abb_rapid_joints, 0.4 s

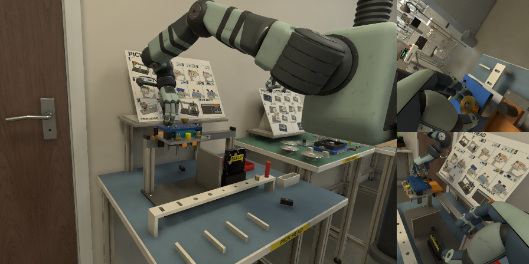R joints 141 73 63 129 45 -28 -31, 378 -149 398, -29 50 -82, 87 50 -1, 35, tips 12 15 104, 20 63 105, 5 64 105, -9 34 55. L joints 119 6 -15 61 -70 -95 -136, 479 279 276, -1 -1 -100, 98 -20 -1, 20, tips 11 -23 104, 20 -55 105, 5 -55 104, -9 -36 47. Torso joints 780. Base. Camera -170 629 401, 79 -58 -21, -58 -81 5
T_ROB_R: MoveAbsJ [140.7,73.2,63.5,129.4,44.8,-28.0,-31.3], vmax, fine, tool0;
T_ROB_R: g_MoveTo 35.4;
T_ROB_R: Set_thumb [12.4,15.5,104.2];
T_ROB_R: Set_index [19.6,63.1,105.2];
T_ROB_R: Set_middle [5.4,63.9,104.9];
T_ROB_R: Set_ring [-8.6,34.1,55.1];
T_ROB_L: MoveAbsJ [119.0,5.9,-14.8,61.4,-69.7,-95.4,-135.9], vmax, fine, tool0;
T_ROB_L: g_MoveTo 19.6;
T_ROB_L: Set_thumb [11.2,-23.0,104.0];
T_ROB_L: Set_index [20.0,-55.3,104.9];
T_ROB_L: Set_middle [5.4,-55.1,104.3];
T_ROB_L: Set_ring [-8.8,-36.0,47.0];
Set_torso [780.2];
Set_base [0.0,0.0,0.0];

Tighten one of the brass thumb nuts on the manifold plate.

T_ROB_R: MoveAbsJ [140.7,73.1,63.5,129.4,44.7,-28.0,-31.2], vmax, fine, tool0;
T_ROB_R: g_MoveTo 35.5;
T_ROB_R: Set_thumb [12.5,15.4,104.2];
T_ROB_R: Set_index [19.6,63.2,105.1];
T_ROB_R: Set_middle [5.4,64.3,104.9];
T_ROB_R: Set_ring [-8.6,34.2,54.4];
T_ROB_L: MoveAbsJ [119.0,6.5,-14.2,61.4,-67.6,-95.8,-134.9], vmax, fine, tool0;
T_ROB_L: g_MoveTo 20.8;
T_ROB_L: Set_thumb [11.1,-21.9,104.0];
T_ROB_L: Set_index [20.0,-56.6,105.0];
T_ROB_L: Set_middle [5.4,-56.0,104.3];
T_ROB_L: Set_ring [-8.8,-35.3,47.2];
Set_base [0.0,0.1,0.0];
